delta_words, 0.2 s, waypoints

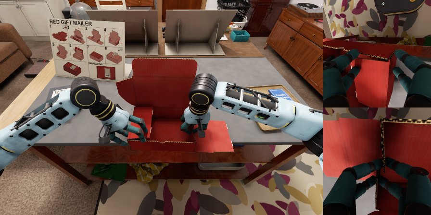R 125 483 320, 6 99 11, -100 6 -1, 0, tips 18 5 124, 19 18 128, -19 6 125, -19 -7 125. L -98 453 262, 44 90 -6, -90 44 5, 62, tips 19 39 131, 19 -39 131, -19 -42 131, -19 39 131. Base. Head 0 49. Camera 1311, 0 75 66, 100 0 0

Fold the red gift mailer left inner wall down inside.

R down 4 tipaway 0t500520482i500478492m500485491r500516491 L right 1 down 2 away 31 tipleft 1 open 1t500501500i500499500m500503500r500500500 B500500500
